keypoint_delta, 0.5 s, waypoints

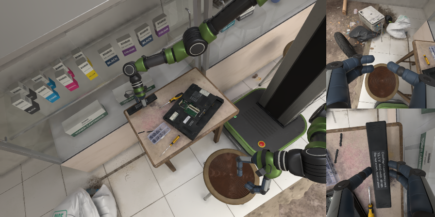R -303 899 526, -19 97 -12, -52 0 85, 34, tips 0 -27 144, 12 25 147, -12 24 146. L 153 726 67, -60 71 -37, -52 0 85, 25, tips 0 22 130, 12 -20 131, -12 -20 130. Camera 1608, -16 87 46, 98 18 0

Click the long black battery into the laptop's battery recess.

R679497459490501522498496491t500520493i500482494m500483494 L501499500501500497497500504t500500500i500500500m500500500
